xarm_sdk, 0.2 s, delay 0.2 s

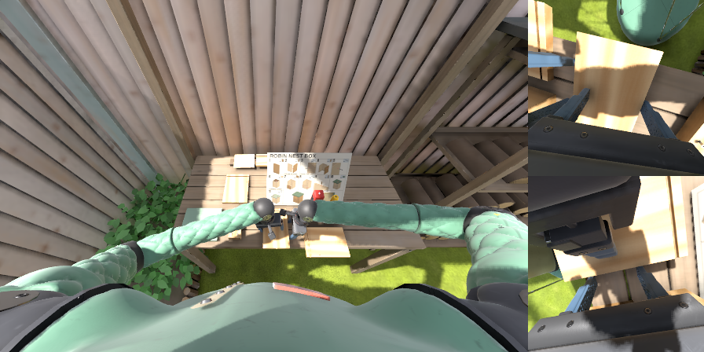R 456 -132 804, 0 23 -97, 100 1 0, 70. L 457 -38 813, 0 -18 -98, -1 98 -18, 89. Base. Head 0 52. Camera 136 -2 1644, 61 0 -79, 0 -100 0
right.set_servo_cartesian([455.7, -131.8, 804.1, -179.9, -13.1, 90.4])
right.set_gripper_position(542)
left.set_servo_cartesian([456.6, -38.1, 813.0, -169.4, -0.2, -179.6])
left.set_gripper_position(691)
base.move(0.0, 0.0, 0.0)
head.move(0.0, 51.9)

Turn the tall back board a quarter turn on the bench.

right.set_servo_cartesian([454.0, -121.6, 805.4, -179.8, -15.1, 89.5])
left.set_servo_cartesian([457.0, -46.3, 815.3, -167.0, 0.0, -180.5])
left.set_gripper_position(658)
